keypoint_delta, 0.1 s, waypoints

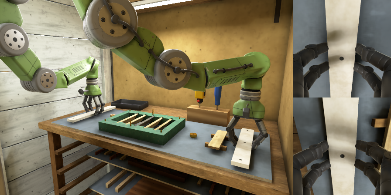R 330 279 608, -1 100 0, -86 -1 52, 38, tips 18 -27 146, 18 27 146, -18 27 146, -18 -27 146. L -290 278 1011, 0 100 0, -86 0 51, 38, tips 18 26 146, 18 -28 146, -18 -28 146, -18 26 146. Base. Camera 310, 0 20 98, 100 1 0

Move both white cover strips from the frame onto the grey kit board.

R499505499491501508513501494t500499500i500501500m500501500r500499500 L499506500512500494490500507t500501500i500499500m500499500r500501500 B499500500
